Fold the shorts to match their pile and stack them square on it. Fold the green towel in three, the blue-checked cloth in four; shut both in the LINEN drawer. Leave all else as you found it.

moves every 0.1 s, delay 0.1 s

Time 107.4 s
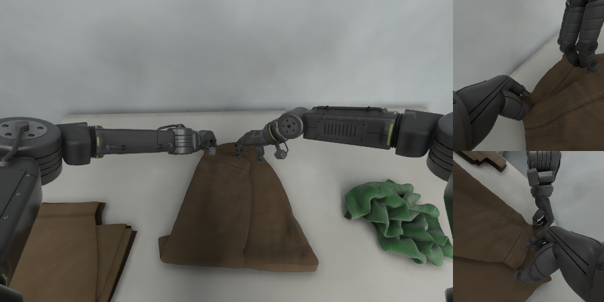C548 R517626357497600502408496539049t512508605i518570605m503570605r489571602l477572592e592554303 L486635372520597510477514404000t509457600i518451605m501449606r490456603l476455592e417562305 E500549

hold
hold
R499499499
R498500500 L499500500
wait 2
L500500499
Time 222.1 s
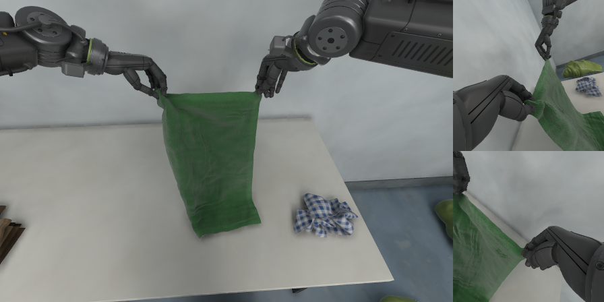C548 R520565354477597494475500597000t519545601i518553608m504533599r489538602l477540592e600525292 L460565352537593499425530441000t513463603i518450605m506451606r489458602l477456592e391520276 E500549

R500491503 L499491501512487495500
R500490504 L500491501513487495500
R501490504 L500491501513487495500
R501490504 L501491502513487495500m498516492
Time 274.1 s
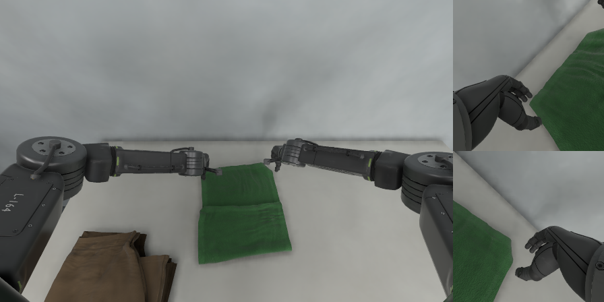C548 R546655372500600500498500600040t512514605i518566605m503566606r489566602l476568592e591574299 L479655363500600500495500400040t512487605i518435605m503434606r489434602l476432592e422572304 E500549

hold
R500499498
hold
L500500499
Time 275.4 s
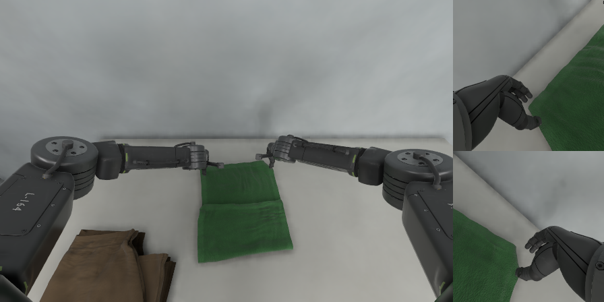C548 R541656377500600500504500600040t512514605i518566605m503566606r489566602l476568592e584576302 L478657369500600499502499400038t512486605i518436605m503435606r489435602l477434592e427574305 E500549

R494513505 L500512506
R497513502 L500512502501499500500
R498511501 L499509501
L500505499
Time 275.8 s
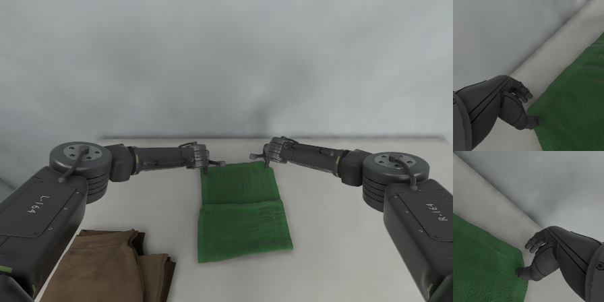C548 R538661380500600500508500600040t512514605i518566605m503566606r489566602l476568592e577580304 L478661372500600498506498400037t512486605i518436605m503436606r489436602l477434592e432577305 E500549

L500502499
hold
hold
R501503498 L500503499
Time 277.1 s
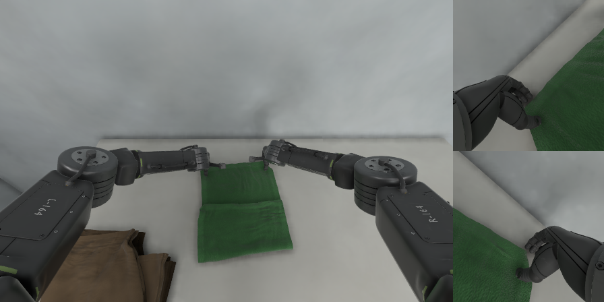C548 R538664381500600500508500600039t512514604i518565605m503565606r489565602l477567592e574582304 L479664373500600498506498400035t512485605i518437605m503437606r489437602l477435592e434580305 E500549

R500501497t501505500i500498500m500498500r500495500l500496500 Lt501493499i500503500m500502500r500505500l500505500
R500501497t502518496i500491498m500494499r500495500l500495500 L499502497t502480495i499510498m500506499r500504500l500504500
R500501497t500504500i500495500m500495500l500497500 L499502497t504466486i499518494m500510497r500505500l500504500
R500501497t500502501i500496501m500496500l500497500 L499501497t505462481i499521493m501513496r500504500l500504500
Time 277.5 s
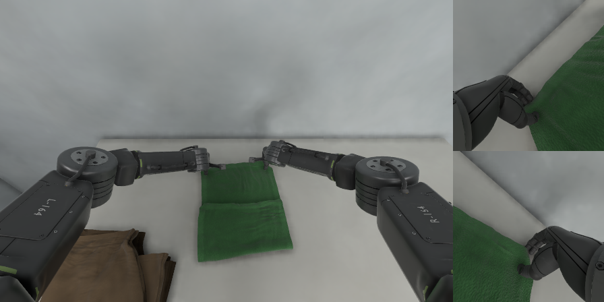C548 R538664380500600500508500600028t513520604i518560605m503561605r489560602l477562592e575582304 L479664372500600498506498400023t513478604i518442605m503441605r489442602l477441592e434580305 E500549

R500500497t501510498i500494499m500496499r500496500l500495500 L499500497t504475486i500515494m501510497r500505500l500505500
R500501495t503527489i499484495m500492497r500495500l500494500 L500499496i500516494m500509497r500505500l500505500
Rt505536480i499479491m500488496r500495500l500495500 Li500518493m500509497r500505500l500505500
R499500496t504528483i499483493m500490497r500496500l500496500 L500499497m500510497r500504500l500504500
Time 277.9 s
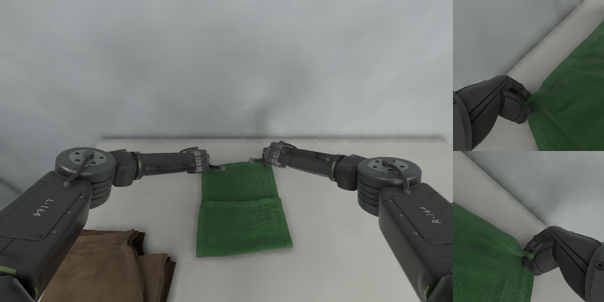C548 R538665379500600500508500600003t513536601i517551604m503553603r489554602l477556592e576582303 L479665371500600499506499400001t514461599i517448604m503448603r489448602l477447592e433580305 E500549

Ri500482493m501492498r500496500l500496500 L500499497t503478486i500519492r500503500
R499499496t505526483i501481492m501492497r500496500l500496500 Lt504476485i499520492m500510496r500502500l500502500e502497501
Rt506527483i503480492 L500500497i497520492m501511496r500502500l500502500
R500500496t505527482i499479491m500491497r500497500l500497500 L500500497t501474483m501512495r500502500l500502500
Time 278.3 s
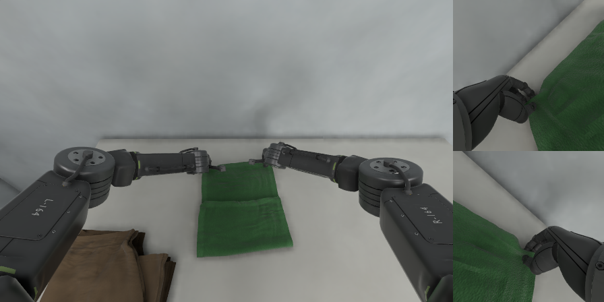C548 R538665378500600500508500600000t514538600i521550604m504550603r489549602l477551592e577582303 L479665371500600499506499400000t517461600i526451604m503451603r489452602l477450592e432580305 E500549

R500500496t505527482m500490496 L500500497t503475484i493519492m501509497r500503500l500503500
Rr500497499 L500500497i498522490
R500500497t507527482i501478490m501489496l500498499 L500500496t505475483m501510496r500502500
R500500497r501497499 L500500497i498524489m501511495r500502500l500502500
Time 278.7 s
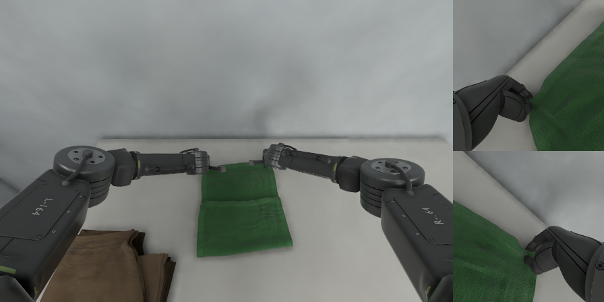C548 R538665377500600500508500600000t511539600i516551604m503550604r489548603l477548592e577582303 L479665370500600499506499400000t514459600i519449605m503452604r489455602l476454592e432579305 E500549

hold
Rt507528482i500478490m500489495r501497500 Lt505474482i497524489
hold
Rt507528481i499477490l500499500 Lm503511496r500501500
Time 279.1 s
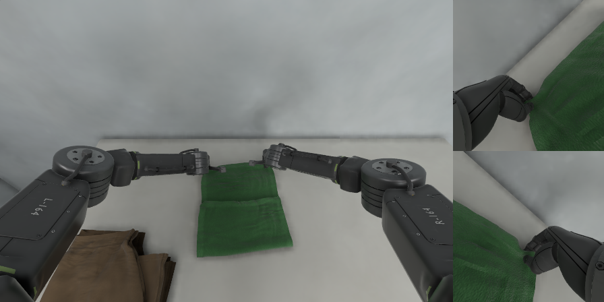C548 R538665377500600500508500600000t511539600i517550605m503550605r489548603l476547591e577582302 L479665370500600499506499400000t513459600i518449605m501453604r489457602l476455592e432579305 E500549

Rt507528481m501488495r500496499 Li498525488l501501500
Rt507529481 Lm502511495
Ri497477489m501488495r500496499l500499500 Lt505473481m501512494r500501500
R499500499m501487494r500496499 L500500499
R499496499t506530480i497476488 L500496498
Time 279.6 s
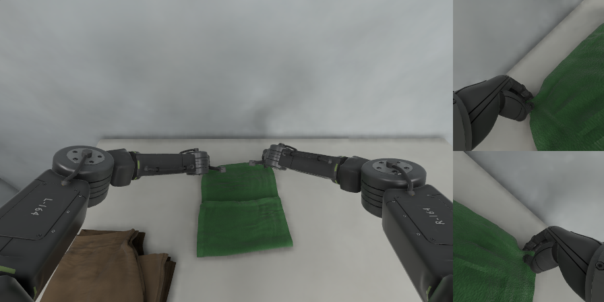C548 R538665377500600500508500600000t512539601i519550605m503549605r489547603l476546591e578582303 L479665370500600499506499400000t514459600i519450605m503453605r489458602l477456592e432579305 E500549

R500491499l501499500 L500491498
R501484498e506489503 L499484497
R501479496i498475488r501496499 L499479496i497525488
R500476494 L499477494
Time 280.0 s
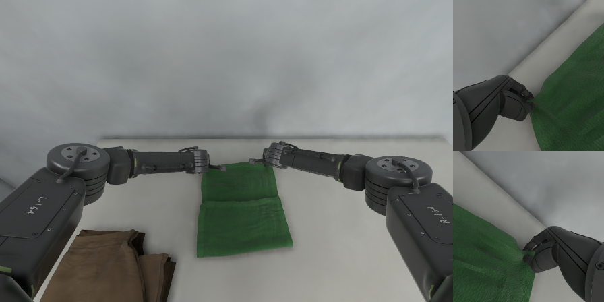C548 R538662376500600500508500600000t512539601i518550606m501549605r489546604l477544591e579581302 L479661369500600499506499400000t514459600i519450606m503453605r489458602l477456592e431577305 E500549

R500475493501498500500t507530479 L500476493502501500500l500501500
R500476491503496500500m503487494l500499500 L500477491503501500500t505472480
R501477490504495500500 L500478490505501500500
R501480489504494500500 L500481488505501500500e489490500
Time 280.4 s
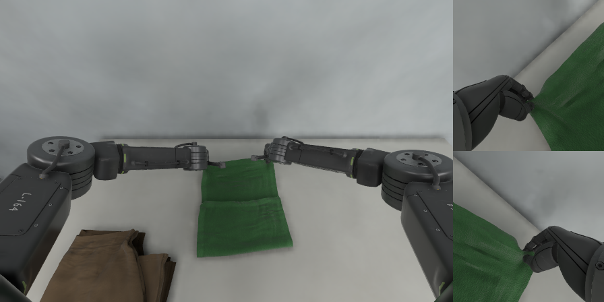C548 R538654374500600502505498600000t512539601i518550606m503549606r489545604l477544591e585576302 L479653367500600501505501400000t514459600i519450606m504453605r489458602l477457592e426573305 E500549

R500483488503494500500 L500484488504501500500
R500487490503495500500 L500488490503501500500m501513494
R500490492502497500500 L500491492
L500495495501500500500r500501500
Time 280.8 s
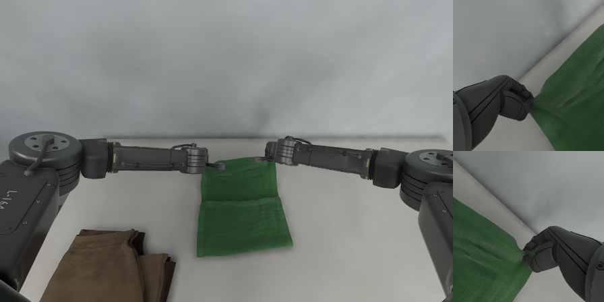C548 R538648371500600507499493600000t513539601i518550606m504549606r489545604l477543591e591573300 L479648364500600506504506400000t514459601i520450606m505453605r489458602l477457592e421570305 E500549

hold
hold
hold
Li496526487
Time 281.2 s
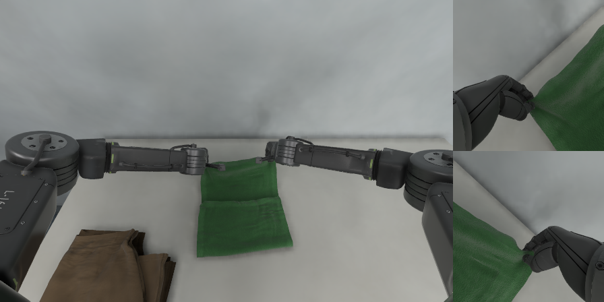C548 R538647371500600507498493600000t513539601i518550606m504549606r489545604l477543591e592573299 L479647363500600507504507400000t515459601i520450606m506453605r489459602l477457592e421569304 E500549

hold
hold
hold
hold
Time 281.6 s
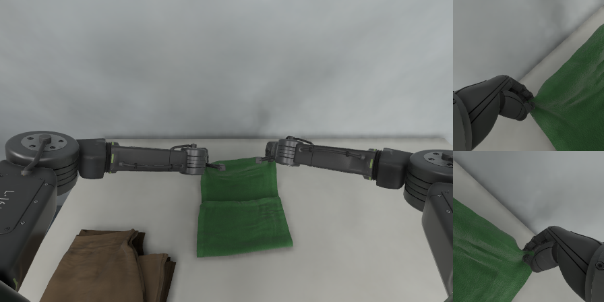C548 R538647371500600507498493600000t513539601i518550606m504549606r489545604l477543591e592573299 L479647363500600507504507400000t515459601i520450606m506453605r489459602l477457592e421569304 E500549

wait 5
Le498506497
Le495521491
Le492535484
Le493544479
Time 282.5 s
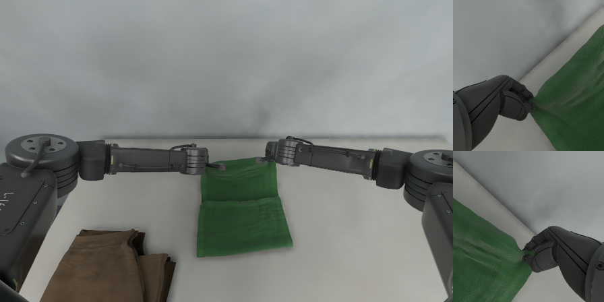C548 R538647371500600507498493600000t513539601i518550606m504549606r489545604l477543591e592573299 L479647363500600507504507400000t515459601i520450606m506453605r489459602l477457592e420572303 E500549

L499500499501500500500e497547476
Le501547474
Le506547473
L499500499e511545472
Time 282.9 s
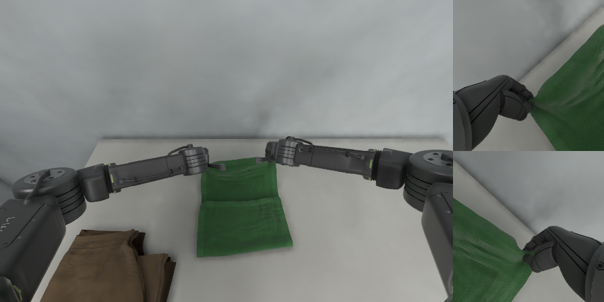C548 R538647371500600507498493600000t513539601i518550606m504549606r489545604l477543591e592573299 L479647363500600507504507400000t515459601i520450606m506453605r489459602l477457592e418587296 E500549

Le517544472
Le523542471
Le528540470
Le534537470
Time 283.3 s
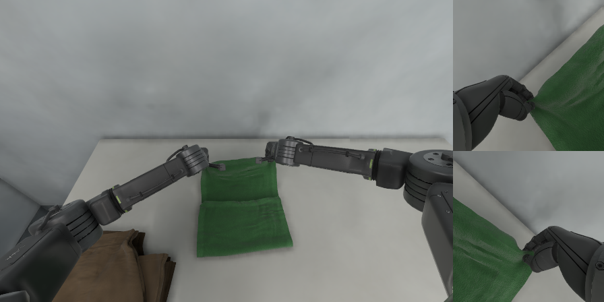C548 R538647371500600507498493600000t513539601i518550606m504549606r489545604l477543591e592573299 L479647363500600507504507400000t515459601i520450606m506453605r489459602l477457592e423602286 E500549

L500499499e539533471
Le544529472
R500496495501499500500 L500497495e533521477
R500491490502498500500e507494498 L500493490502500501500e511511485
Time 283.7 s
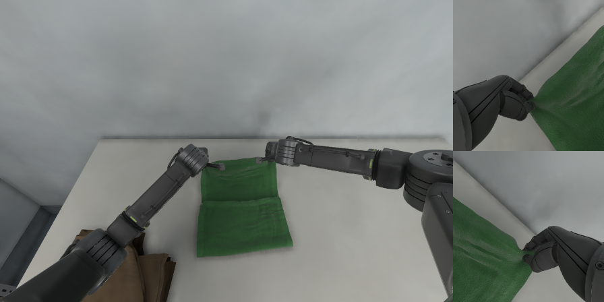C548 R538647371500600507498493600000t513539601i518550606m504549606r489545604l477543591e592573299 L479647363500600507504507400000t515459601i520450606m506453605r489459602l477457592e435614276 E500549

R500484482504497500500 L500486483504501501500e493505488
R500479475505497500500 L500480475506501500500e485505485
R500478469506496500500 L500479469507501500500e486508479
R500480466507495500500 L500481466507501500500e492511473
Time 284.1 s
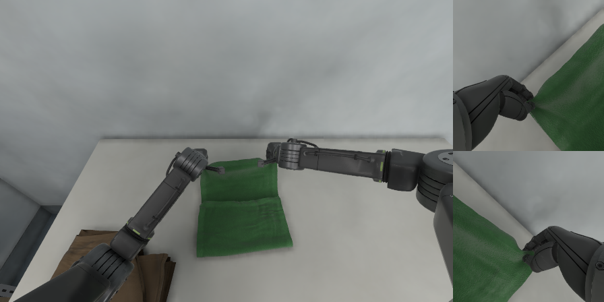C548 R538644367499600510496490599000t513539601i518551606m504549606r489545604l477543591e597570297 L479644360499600509504509401000t515459601i520450606m506453605r489459602l477457592e436618270 E500549

R501484464507495501500 L500486464507501500500
R501488462507496501500 L500490463507502500500
R500491461507497501500i498474487 L499493462507502500500
R499493460507498501500 L499494461507503500500
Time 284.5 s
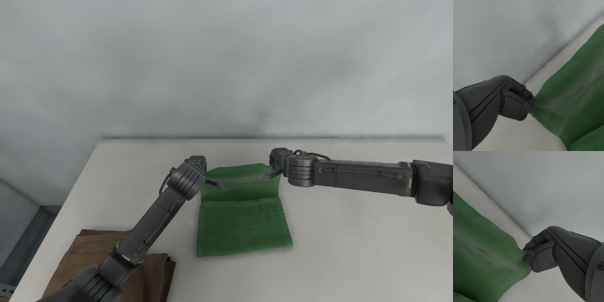C548 R539637354498598519490481598000t513539601i518551606m504549606r489545604l477543591e605569291 L479638347500598519502519402000t515459601i520450606m506453605r489459602l477457592e433622260 E500549

R500497460507498501500 L499497461507503500500
R500500460507498501500e513505482 L499501462507503500500
R501506460507497500500 L499506462507502500500
R500511461506497500500m500486493 L500511463507502500500
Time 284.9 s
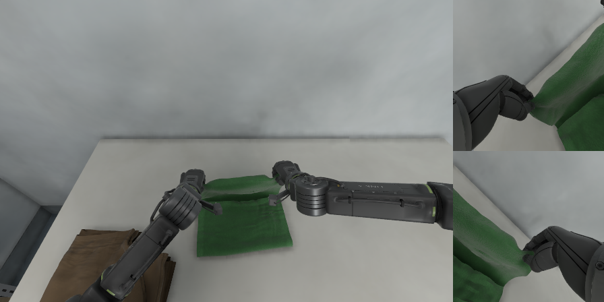C548 R539635341496596528488472595000t513540601i518551606m504549606r489544604l477543591e611572283 L479637334500596528499528404000t515459601i520450606m506453605r489459602l477457592e428624247 E500549

R501516463506497501500 L500515464507502499500
R501519464506498501500t506530479 L500517465507503499500
R502521466506498501500 L500520466506503500500e486494464
R502523467506497501500 L500522468506503500500e488492467
